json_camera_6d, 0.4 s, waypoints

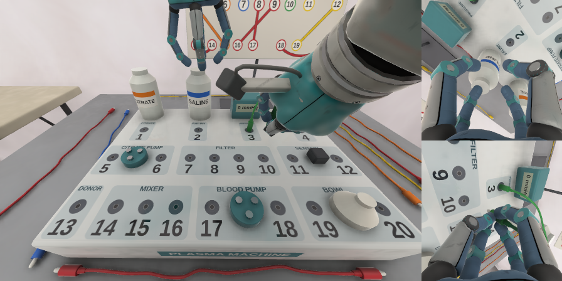R 106 -30 233, 0 20 98, 71 -69 14, 3, tips 0 -2 123, 13 0 123, 0 14 122, -6 0 127. L -17 -162 277, 8 68 73, 3 73 -68, 44, tips 0 28 123, 28 0 123, 0 -29 123, -28 0 123. Base. Head 0 41. Camera 1052, 0 -75 -66
{"right": {"position": [0.106, -0.030, 0.233], "rotation": [-0.701, -0.699, 0.141, 0.713, -0.687, 0.139], "gripper": 0.003, "thumb": [0.000, -0.002, 0.123], "index": [0.013, 0.000, 0.123], "middle": [0.000, 0.014, 0.122], "ring": [-0.006, 0.000, 0.127]}, "left": {"position": [-0.017, -0.162, 0.277], "rotation": [0.996, -0.074, -0.042, 0.025, 0.731, -0.682], "gripper": 0.044, "thumb": [0.000, 0.028, 0.123], "index": [0.028, 0.000, 0.123], "middle": [0.000, -0.029, 0.123], "ring": [-0.028, 0.000, 0.123]}, "base": [0.000, 0.000, 0.000], "head": [0.001, 0.716]}

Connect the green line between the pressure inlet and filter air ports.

{"right": {"position": [0.106, 0.011, 0.252], "rotation": [-0.701, -0.699, 0.144, 0.713, -0.686, 0.141], "gripper": 0.000, "thumb": [0.000, 0.013, 0.114], "index": [-0.007, 0.005, 0.110], "middle": [-0.005, -0.005, 0.111], "ring": [0.023, 0.000, 0.108]}, "left": {"position": [-0.044, -0.170, 0.286], "rotation": [0.945, -0.277, 0.173, 0.323, 0.715, -0.620], "gripper": 0.044, "thumb": [0.000, 0.028, 0.123], "index": [0.028, 0.000, 0.123], "middle": [0.000, -0.029, 0.123], "ring": [-0.028, 0.000, 0.123]}, "base": [0.000, 0.000, 0.000], "head": [0.001, 0.716]}
